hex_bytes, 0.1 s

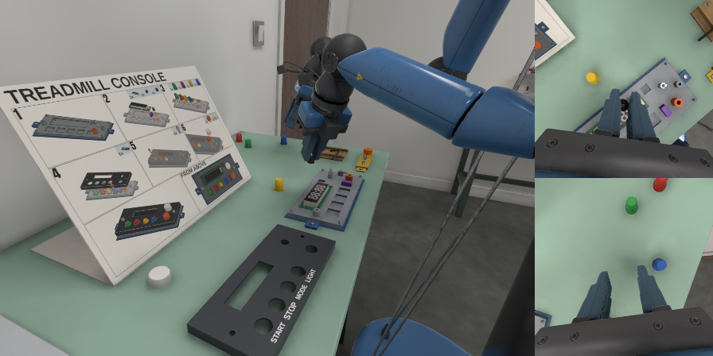R 73 236 947, -38 92 -2, -5 0 100, 38. L 101 230 651, -13 91 40, 96 1 30, 14. Base. Camera 328, 1 41 91, 100 -2 0

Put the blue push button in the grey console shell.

7FF8E48517BD81E8A799281089D8B07F381483EE6D800800800
